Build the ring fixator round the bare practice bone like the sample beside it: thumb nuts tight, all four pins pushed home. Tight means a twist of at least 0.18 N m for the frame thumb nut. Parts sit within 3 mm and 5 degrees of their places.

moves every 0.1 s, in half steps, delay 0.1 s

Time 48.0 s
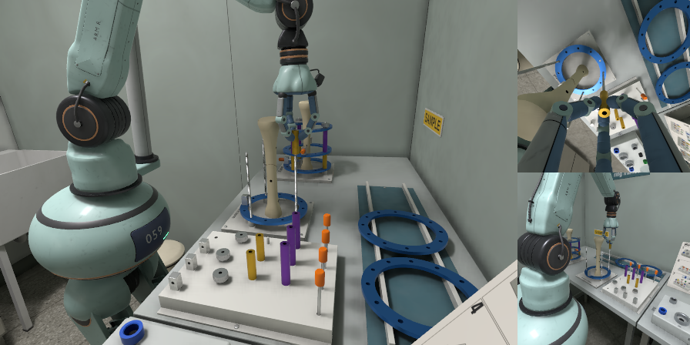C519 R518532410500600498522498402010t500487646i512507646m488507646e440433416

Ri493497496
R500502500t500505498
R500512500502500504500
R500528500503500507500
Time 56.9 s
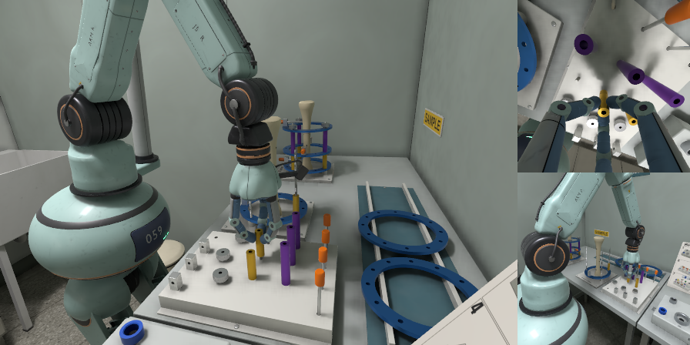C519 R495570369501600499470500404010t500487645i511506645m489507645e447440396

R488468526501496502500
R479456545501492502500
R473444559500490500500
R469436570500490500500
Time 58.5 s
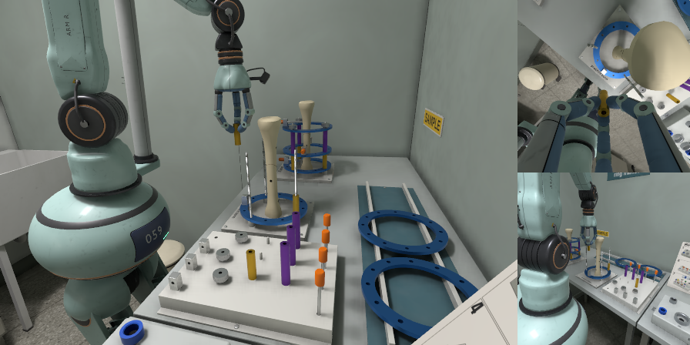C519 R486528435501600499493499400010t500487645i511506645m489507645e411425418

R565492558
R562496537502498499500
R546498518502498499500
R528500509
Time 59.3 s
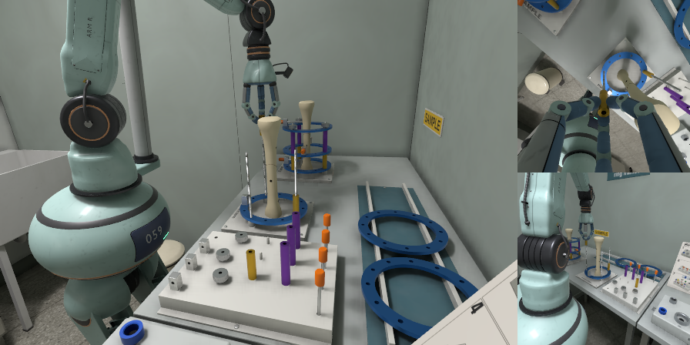C519 R500527445500600500496500400010t500487645i511506645m489507645e425427422

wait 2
R500502500
R500508500
R500510500498500501500
R500510500
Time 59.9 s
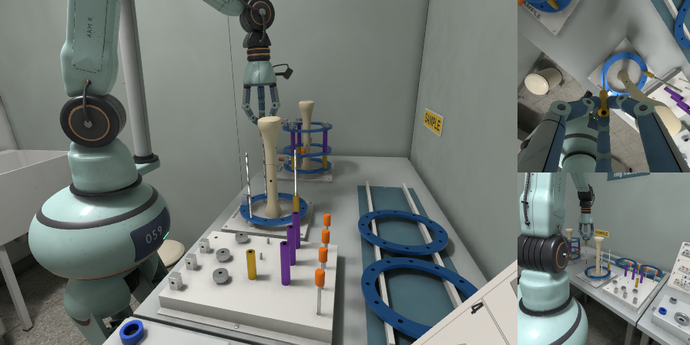C519 R500528445500600500496500400010t500487645i511506645m489507645e425427422

R500512500498500501500
R500512500
R500510500
R500510500
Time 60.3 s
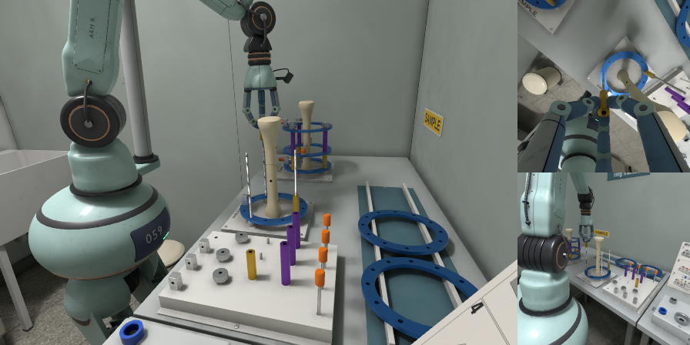C519 R500531445500600499496499400010t500487645i511506645m489507645e427428423

R500508500
hold
hold
R500514500496500500500
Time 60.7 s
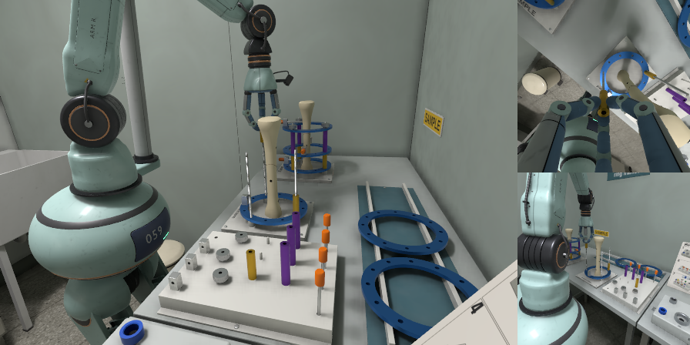C519 R500532445500600499496499400010t500487645i511506645m489507645e427428423

R499532503491500500500
R500550504478500501500
R501562506467500500500
R501568506462498500500
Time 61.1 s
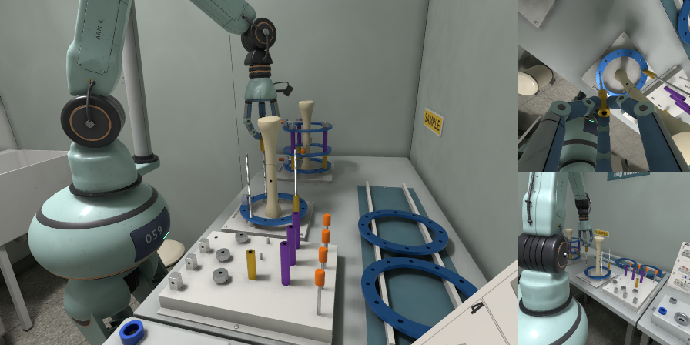C519 R500542445499599484496484401010t500487645i511506645m488507645e435431428

R501570506462498500500
R501570506463500502500t500507497i488495493m512493493
R501570506462500500500
R500570504462500500500
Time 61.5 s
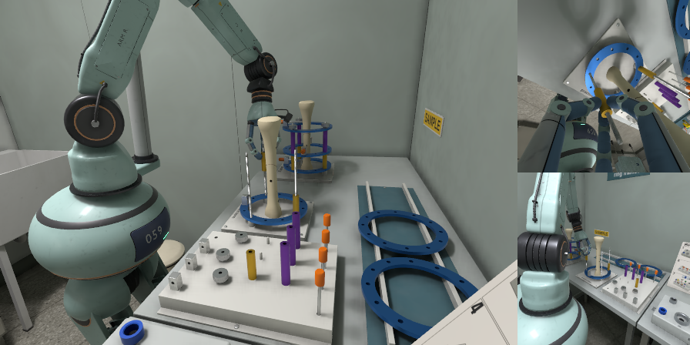C519 R500557446499590457496457410010t500488644i511507646m488508646e449439440

R498570505467500500500
R499564503478500501500t500505499m514492492
R500552500t500504499i486493492m514492491
R499538498
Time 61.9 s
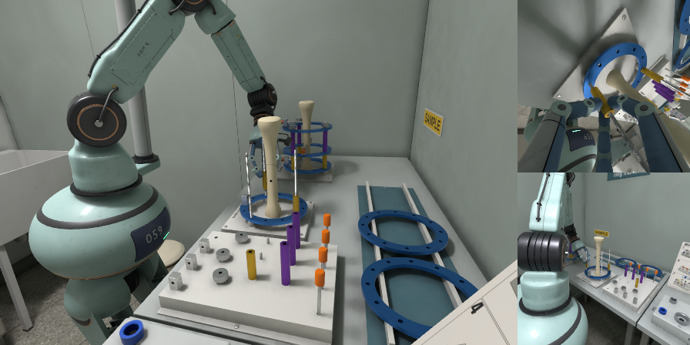C519 R500570446498582443496443418011t500489644i512508646m488508646e459450450

R499526498
R499514498
R499506498t500502500
hold
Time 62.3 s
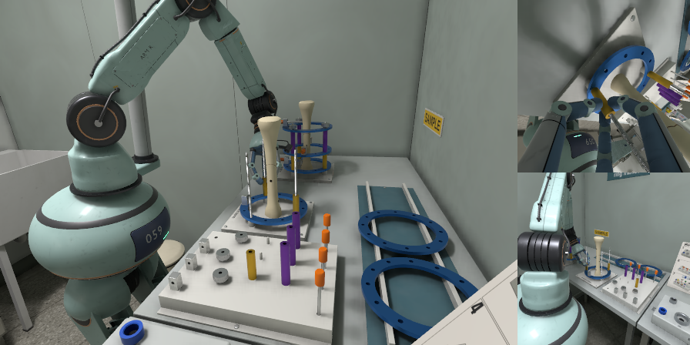C519 R500573446498582443496443418011t500490643i512509646m488509646e460452451

hold
R500500500
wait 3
R500500500
hold
hold
Ri486493492m515491490
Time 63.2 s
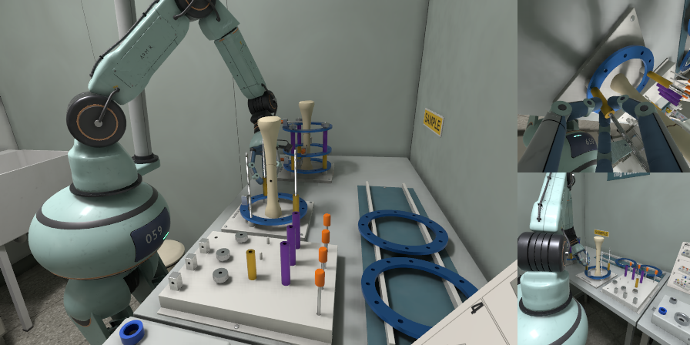C519 R500573446498582443496443418011t500488644i512508646m488509646e460452451

R500500500
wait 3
Rt500501500i488494494m512493493
Ri495498498m505497498
Rt500499500i501500500m499500500
Rt500497500i503501500m498501500
Rt500495500i504502499m496502499
hold
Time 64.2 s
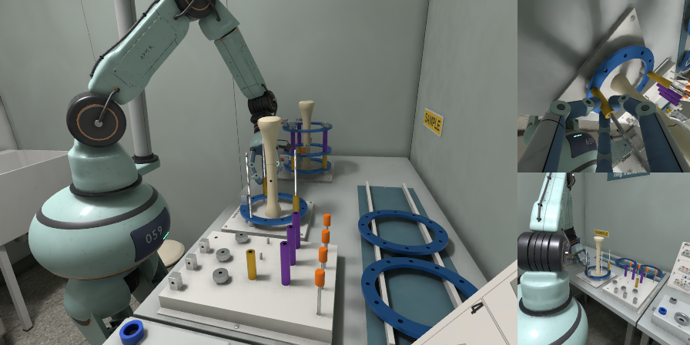C519 R500573446498582443496443418016t500486644i514509646m486510647e460452451

Rt500497500i503502500
Rt500496502i503501501m498501501
Rt500496502m498500501
R501492506t500496502
R501482515
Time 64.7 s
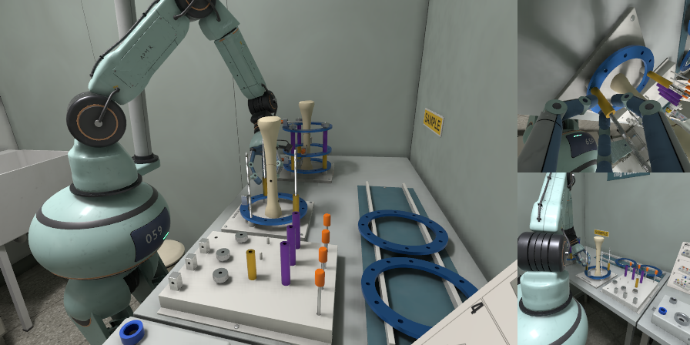C519 R500573446498582443496443418025t500480646i518511646m482511647e460451451

R504462527502500499500i501500500
R508440536506500499500m499500500
R525426530513498500500
R543418517517496503500
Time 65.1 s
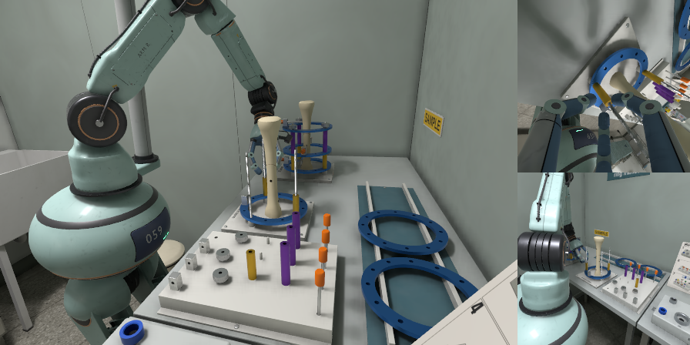C519 R501565452499584445496445416027t500479647i518511646m482511647e456448450

R558418497519494502500
R568426479519494502500
R570436460517492503500
R570444443516488506500
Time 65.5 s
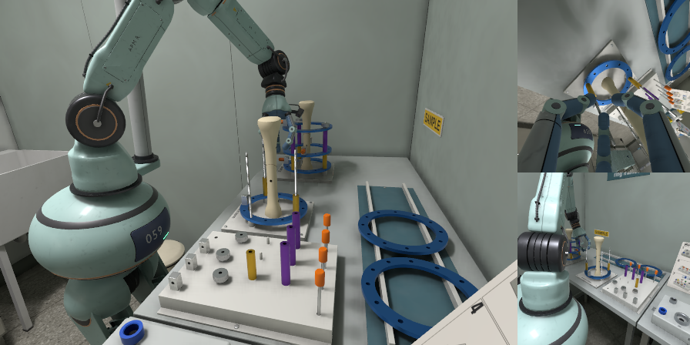C519 R515546451499591459501459409027t500479647i519511646m481511647e452442440

R562458426516484506500
R553470415515482504500
R541482408515482504500
R530490400513478505500
